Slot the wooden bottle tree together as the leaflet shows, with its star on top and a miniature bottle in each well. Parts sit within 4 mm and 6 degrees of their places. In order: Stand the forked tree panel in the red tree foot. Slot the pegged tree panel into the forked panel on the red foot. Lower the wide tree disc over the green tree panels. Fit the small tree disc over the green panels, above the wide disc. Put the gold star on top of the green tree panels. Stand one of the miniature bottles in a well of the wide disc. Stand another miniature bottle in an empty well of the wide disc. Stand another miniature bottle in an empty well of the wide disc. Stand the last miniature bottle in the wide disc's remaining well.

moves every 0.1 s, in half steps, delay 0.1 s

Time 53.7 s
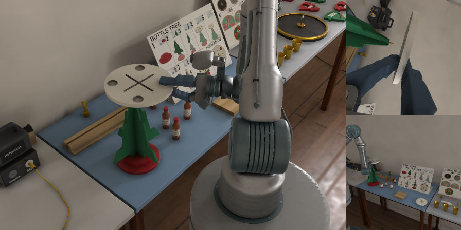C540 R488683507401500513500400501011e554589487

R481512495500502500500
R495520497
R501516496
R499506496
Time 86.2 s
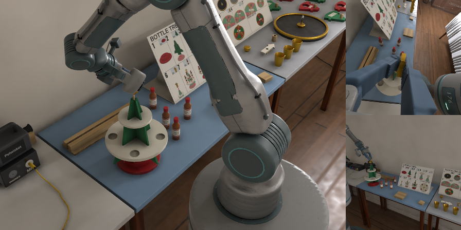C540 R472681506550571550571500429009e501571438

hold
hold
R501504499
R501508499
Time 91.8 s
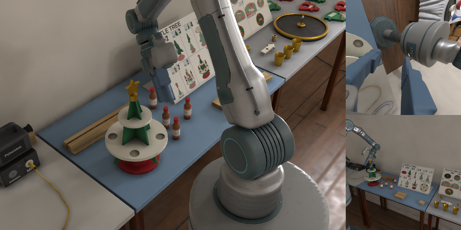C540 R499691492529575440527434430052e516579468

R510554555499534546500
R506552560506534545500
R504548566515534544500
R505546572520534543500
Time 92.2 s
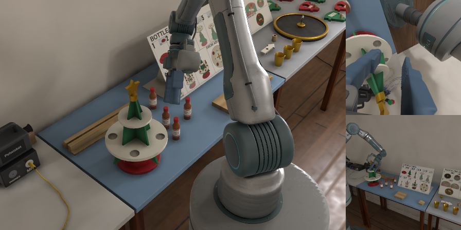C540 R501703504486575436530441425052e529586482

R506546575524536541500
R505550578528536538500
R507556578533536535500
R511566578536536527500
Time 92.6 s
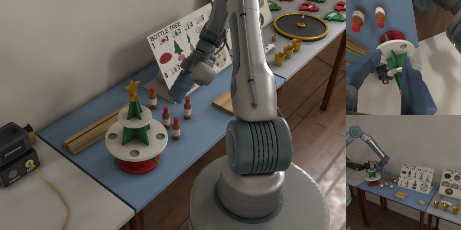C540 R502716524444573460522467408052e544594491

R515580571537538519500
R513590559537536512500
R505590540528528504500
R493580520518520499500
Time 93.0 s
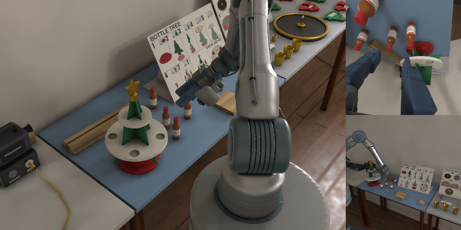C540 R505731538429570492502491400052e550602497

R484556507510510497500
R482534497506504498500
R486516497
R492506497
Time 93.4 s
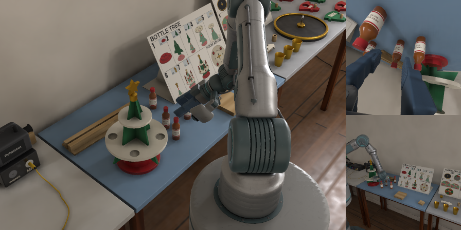C540 R503745541429570505493500400052e549611502

hold
hold
R500498496
hold
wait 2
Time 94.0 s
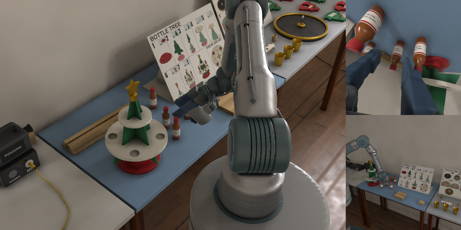C540 R502746541429571505492500400052e548612502

hold
hold
R498496496
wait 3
R490506497498502500500
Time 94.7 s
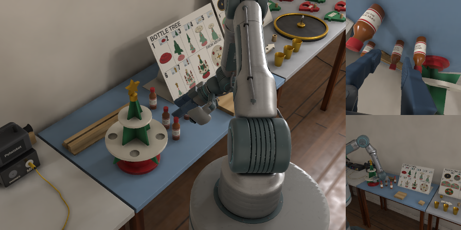C540 R501746541429571505492500400052e548612502

R480516495
R468528496
R462534501
R460536505
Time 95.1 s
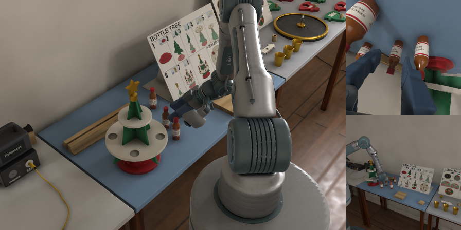C540 R496751540430571505492499400052e545615504

R464536507
R472526506
R482514505
R492504503
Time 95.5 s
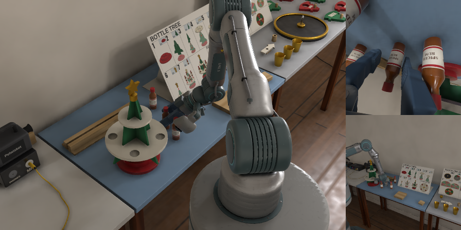C540 R489758542430571505492499400052e539622506

R498500500
hold
hold
R502496498500500500472
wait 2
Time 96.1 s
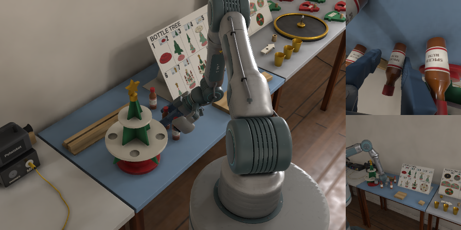C540 R489759543430571505492499400052e538624507

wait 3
R500498496500500500495
hold
R500496498
R500492498
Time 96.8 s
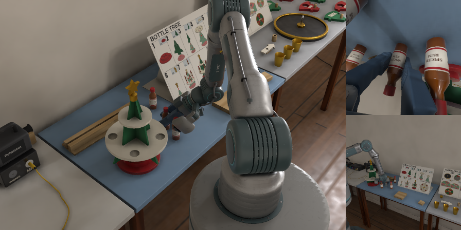C540 R489759543430571505492499400028e538623507

R500486498
R502480496
R502474496
R500474498
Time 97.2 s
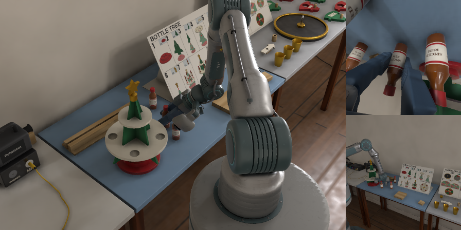C540 R489756543430571505491499400028e538622506

R500480498
R500486498
hold
R502494498
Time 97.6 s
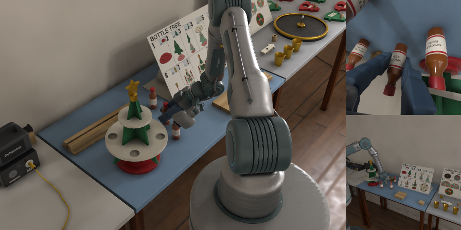C540 R488753543430571505492499400028e539618505

hold
hold
hold
R498470500
R495444507502498500500
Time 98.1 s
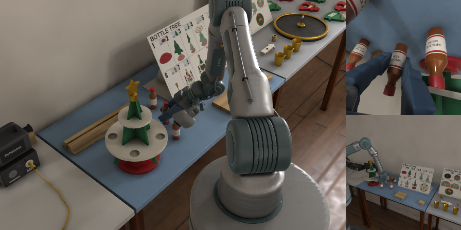C540 R489753543430571505492499400028e539618505

R484438524504486500500
R469448539504476502500
R463468547506468500500
R463480533508464498500
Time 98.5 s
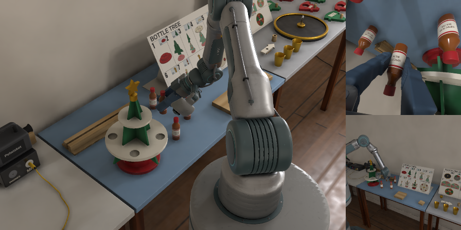C540 R485742548429571500501501400028e537612502

R460464480504462500500
R456440422500462500500
R459434391498466499500
R465444388494468500500
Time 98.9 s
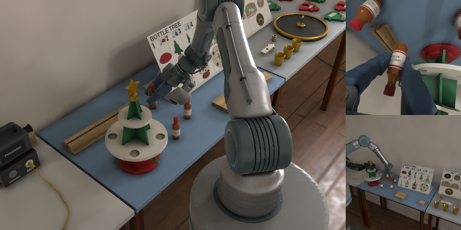C540 R476734545432571482529504404028e531611500

R470464401494474500500
R472484418496480500500
R478500442497488501500
R486510467497494501500
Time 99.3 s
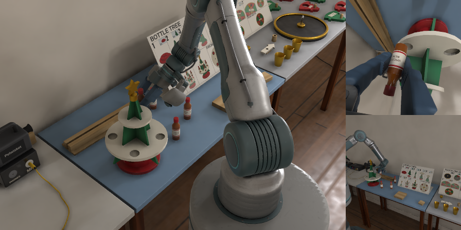C540 R468726523438571467548500412028e524601493

R491510483
R496506491
R499500493500498500500
hold
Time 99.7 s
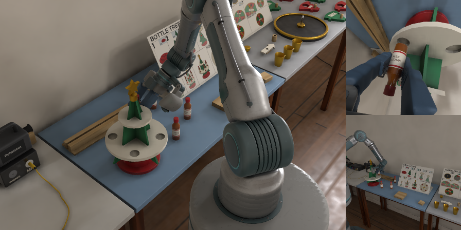C540 R467729520438570465549499413028e523603493

hold
R500502500
R500506500
R501508498
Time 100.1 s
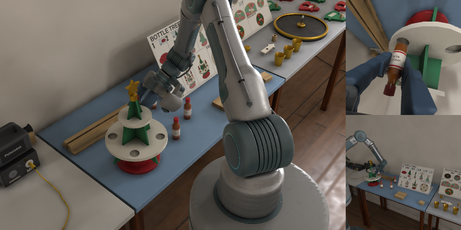C540 R467729520439570464550499413028e522603494

R501508498
R501508498
R499506497
R499506497
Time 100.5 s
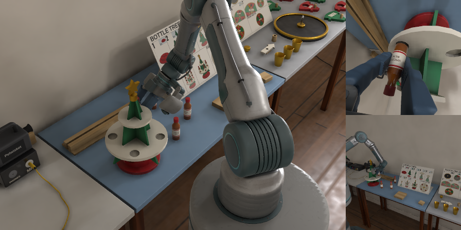C540 R467731520439570464550499413028e522605495

R501506498
R502504497
R502502497
hold
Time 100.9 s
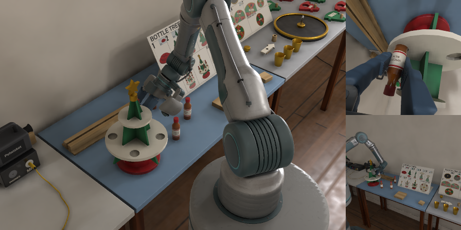C540 R467733520439570464550499413028e522606496

hold
hold
R499498497500500500514
hold
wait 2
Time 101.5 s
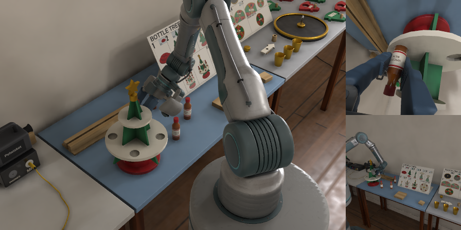C540 R466734520439570464550499413033e522607496

hold
hold
R502496497
R503496495
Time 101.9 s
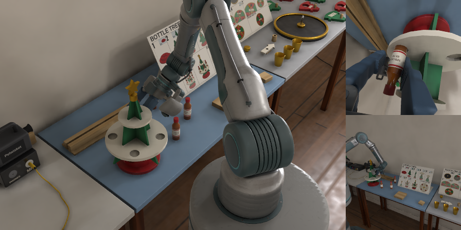C540 R467734520439570464550499413042e522607496

R504496493
hold
R501496498
hold
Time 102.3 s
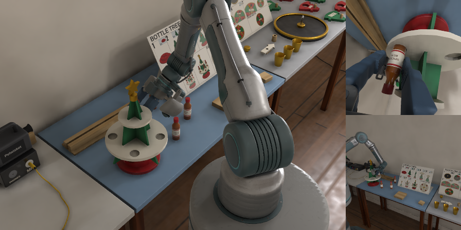C540 R467733519439570464550499413042e522606495

hold
R518480506500500500510
R536460514
R548446521
R551444524502502501500
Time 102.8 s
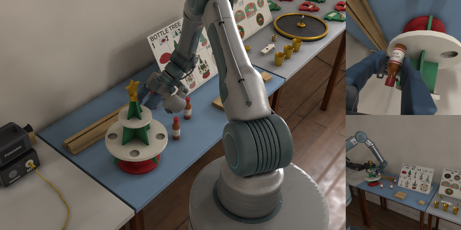C540 R472728522438570464550499413051e527602494

R549452540502508501500
R544470555500514500500
R532512575498526499500
R522552590500536500500
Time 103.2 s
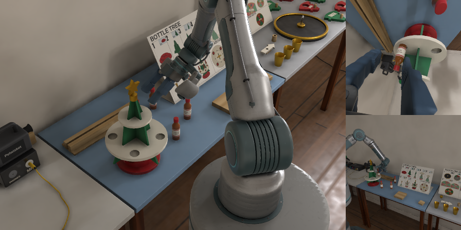C540 R481720531436570468544500410052e533599494

R521564598500540500500
R526558602500542500500
R532550599502542499500
R535544591502538498500
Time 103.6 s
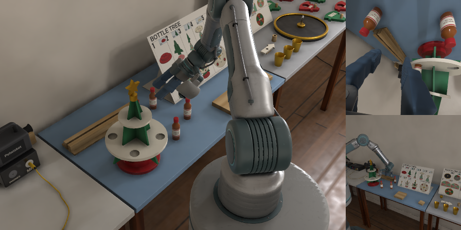C540 R486732552430570486518498402052e539612502

R520540576502532500500
R504540558502524500500
R491532532502514500500
R485522511
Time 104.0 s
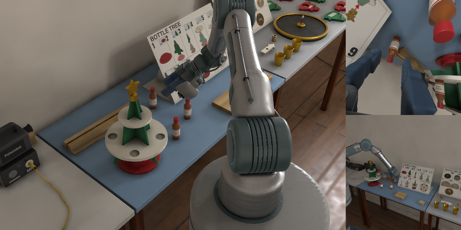C540 R491742569429570503495499400052e542622507

R488512501502504500500
R494506498
hold
R498498498
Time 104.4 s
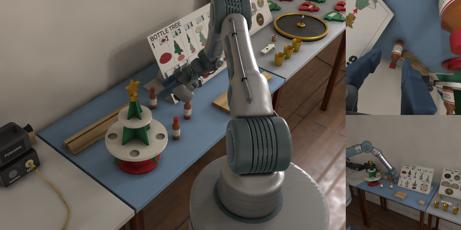C540 R488746571429570505492499400052e540626508

hold
hold
hold
R490508497502500498500
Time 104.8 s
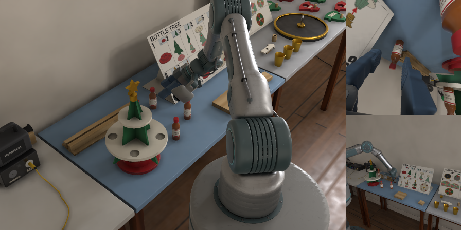C540 R488746571429570506492499400052e540626508

R480518498
R468530500
R462536503
R460538503
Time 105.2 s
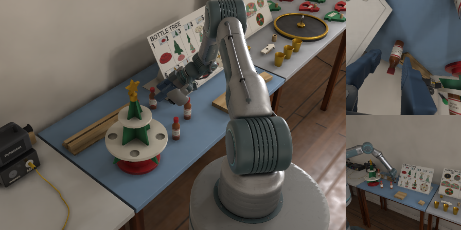C540 R483751571430571506492500400052e537629508

R462534505
R472526506
R482514505
R492504503
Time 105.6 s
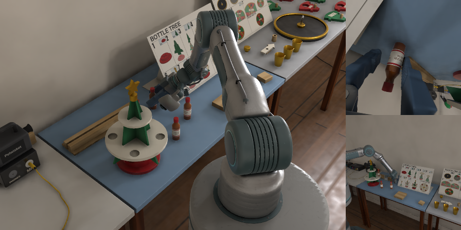C540 R475759573430571506492500400052e532638510

hold
R502498498
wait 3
R500496496500498500472
hold
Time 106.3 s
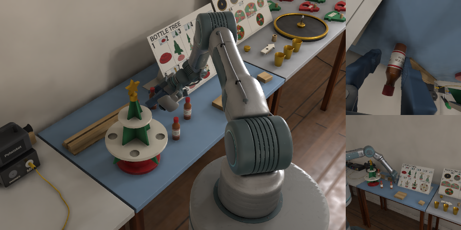C540 R475759574430571506492500400052e531639510

R500496498500500500500
hold
hold
hold
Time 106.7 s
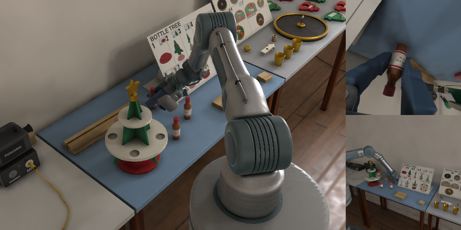C540 R475759574430571505492500400028e531639510

hold
R502496496500500500495
R502494496
R502490498
R500482498
R500476498
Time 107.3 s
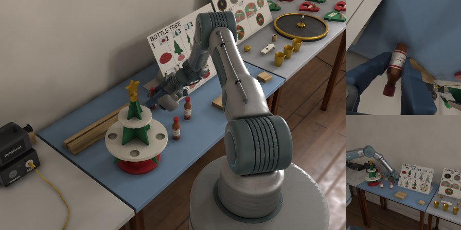C540 R475759574430571505492500400028e531639510

R500474498
R502476496
R502482496
R500488498
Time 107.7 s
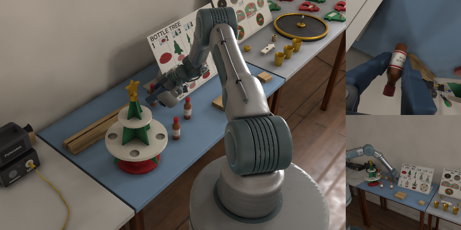C540 R475754574430571505492500400028e531635509

R500492498
hold
hold
hold
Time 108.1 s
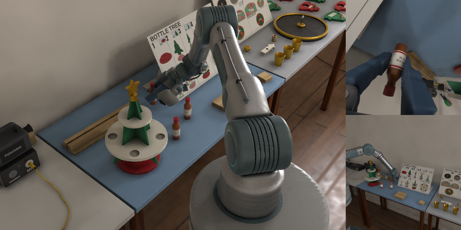C540 R475753574430571505492500400028e531634509

R494470502502502500500
R485442509502506500500
R465420521502512496500
R443410531499520494500
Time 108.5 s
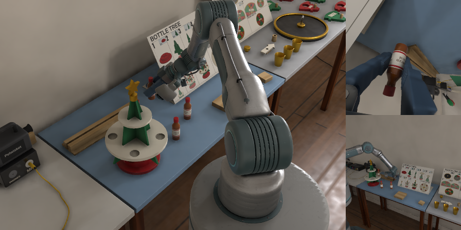C540 R472745576430571508489500401028e531630508

R424406537499526494500
R415408536501532496500
R411408532499536496500
R409406524499538498500
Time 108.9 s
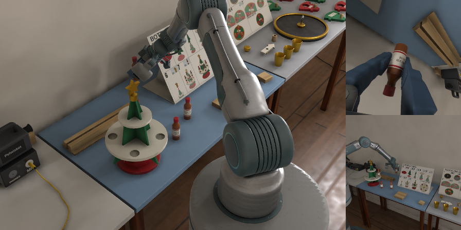C540 R453724585438575524465501406028e518615499

R411406518499542498500
R416410509497544499500
R433418503498542501500
R451428499500538500500
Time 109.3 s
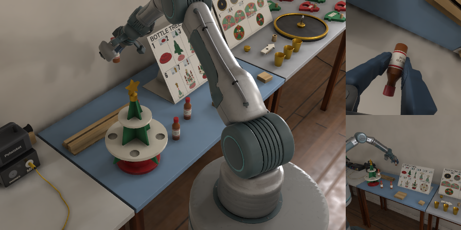C540 R436707588448576539441500420028e509608491

R468438495501534502500
R475446493501530501500
R480456489501528501500
R482464487502526501500
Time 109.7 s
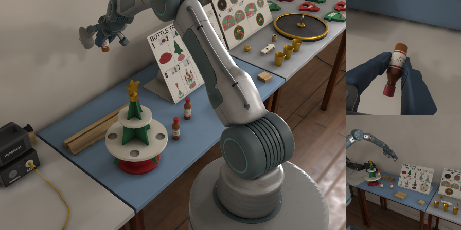C540 R429695587458575551423500436028e503601484

R484474482502526501500
R486480478500526500500
R489488474500530500500
R488498465500534500500
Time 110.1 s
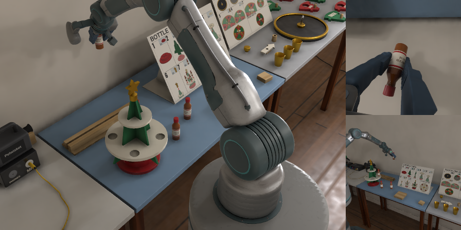C540 R425690583468575558412500452028e498598478

R483512453501540498500
R482522440501546498500
R486534423503554499500
R493542410504558499500
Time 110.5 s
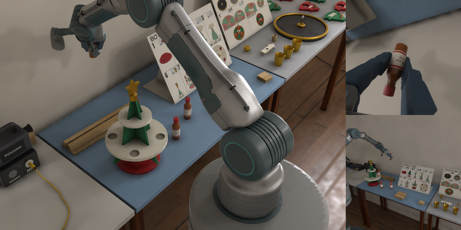C540 R421694573488575565402501482028e490599472

R504546400506560499500
R515546394506562500500
R529548387504562500500
R541548383504560499500
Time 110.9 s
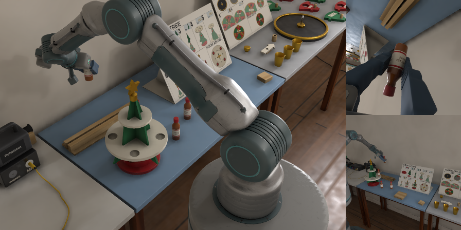C540 R423704551519572567404501526028e478604463

R552548382502560499500
R560548382500562500500
R568550388500560500500
R571550396499556498500
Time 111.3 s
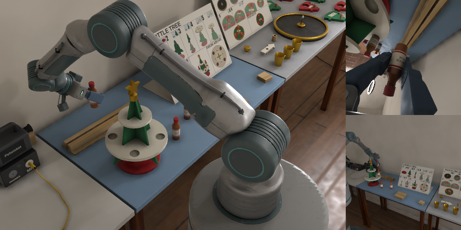C540 R434715526546570554424499565028e470608456

R566548416496548499500
R557548438496538499500
R544542465496524499500
R530530486
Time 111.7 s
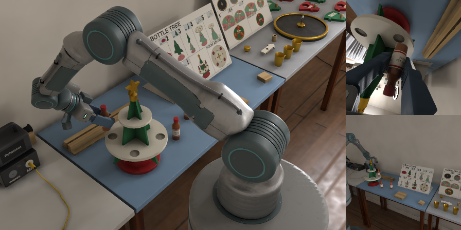C540 R447725511561570537448500585028e467612455

R516518496499504502500
R508508498500502500500
R504502498
hold
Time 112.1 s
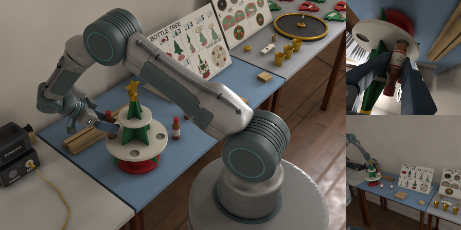C540 R450729510563570535451501587028e467614456

hold
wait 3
R503498502
hold
hold
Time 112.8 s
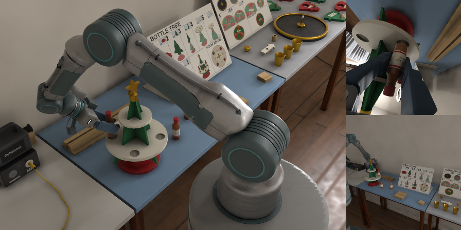C540 R450729510563570535450501587028e467614456

R503496499
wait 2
R504500500
R508504502
R506506501
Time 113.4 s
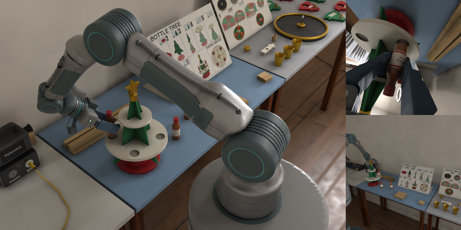C540 R450729510563570535450501587028e467614456

R503506499
R501508498
R503508499
R503508499
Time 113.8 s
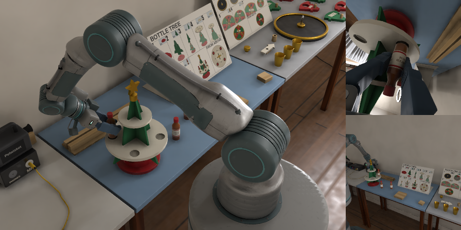C540 R451732510563570535450501587028e467615457

R503506499
R504504498
R504502498
hold
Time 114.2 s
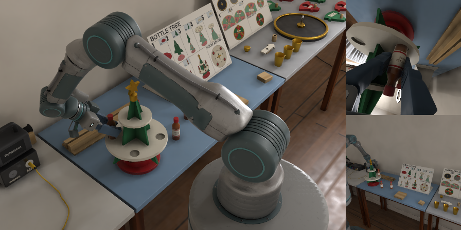C540 R451733510563570535450501587028e466616457

hold
R503498499
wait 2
R503498499500500500514
hold
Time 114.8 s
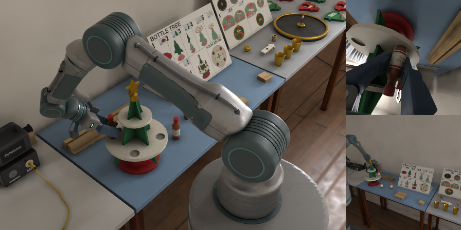C540 R451733510562570535451501587028e466616457

hold
hold
R500496500
R499494502
